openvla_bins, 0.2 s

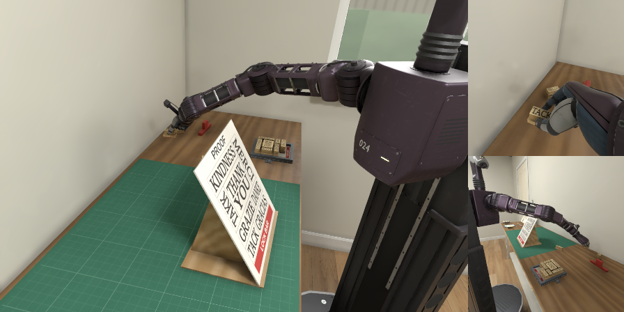R -249 -100 1185, -62 64 45, 15 -47 87, 5, tips 13 26 104, 13 51 105, 6 37 56, -8 34 50, -18 34 45. Base. Camera 1363, 7 -87 -48

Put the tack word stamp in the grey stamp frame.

153 122 122 129 109 118 0 128 128 128 128 128 128 128 128 128 128 128 128 128 128 128 128 128 128
